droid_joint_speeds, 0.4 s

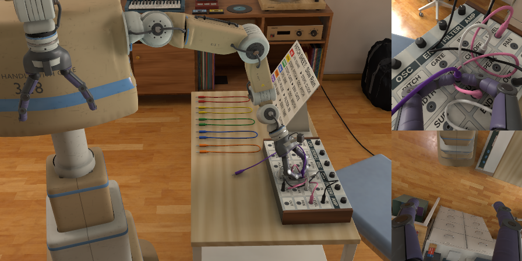R joints 142 -12 -95 79 -83 52 92, 284 12 1239, 0 0 -100, 0 100 0, 126, tips 0 -74 146, 0 74 147. L joints 19 80 -117 71 42 -16 -146, 192 712 794, 58 34 -74, 51 -86 0, 7, tips 0 14 129, 0 -10 129. Torso joints 580. Base. Camera 1145 78 1732, -79 22 -57, 28 96 -2

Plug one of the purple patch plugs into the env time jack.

[0.00, 0.01, 0.01, 0.02, 0.00, -0.01, 0.01, 0.00, 0.000, 0.000, 0.000, 0.000, 0.000, 0.000, 0.00, 0.01, 0.00, 0.02, 0.01, -0.01, -0.01, 0.83, 0.000, 0.003, -0.002, 0.000, -0.002, -0.002, 0.000, 0.000, 0.000, 0.000]
